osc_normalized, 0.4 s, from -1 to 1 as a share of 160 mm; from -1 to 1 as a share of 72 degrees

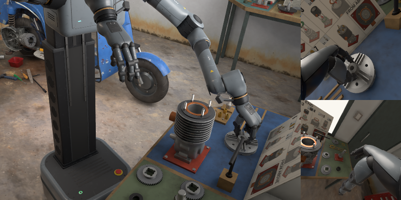R 477 -134 343, 13 -1 -99, 98 -13 13, 96, tips 17 -13 122, 29 106 123, 6 107 125, -18 107 121. L 695 280 37, -1 1 -100, -99 -11 1, 15, tips 14 -24 123, 25 -67 124, 6 -44 65, -13 -41 58. Base. Camera 1098 -606 755, -60 58 -55, 65 76 9

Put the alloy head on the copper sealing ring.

[0.000, 0.000, 0.000, 0.000, 0.000, 0.000, -1.00, 0.000, 0.000, 0.000, 0.000, 0.000, 0.000, 0.000, 0.000, 0.000, 0.000, 0.000, 0.000, 0.002, 0.005, 0.409, -0.005, 0.000, -0.035, 0.99, 0.000, 0.000, 0.000, 0.000, 0.000, 0.000, 0.000, -0.003, -0.006, 0.000, -0.003, -0.007, 0.000, 0.000, 0.000]
